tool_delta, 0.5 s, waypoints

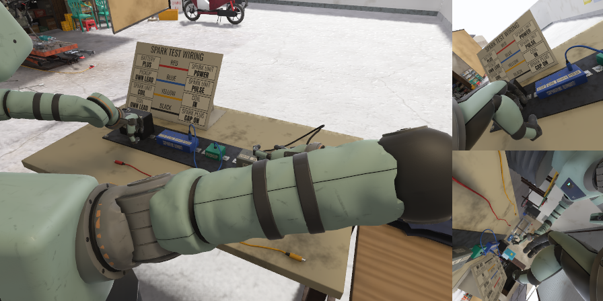R 110 391 571, -28 26 92, -96 0 -29, 36, tips 12 15 104, 18 64 105, 3 64 105. L -274 486 774, 22 97 12, -6 14 -99, 17, tips 14 -19 91, 14 -60 91, 5 -37 62. Base. Camera 572, 1 57 82, 100 -1 0

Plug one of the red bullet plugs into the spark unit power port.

R500500500500500500501t499499500i500500500m500500500 L442534499492442526500t500500500i500500501m500500500 B500500500
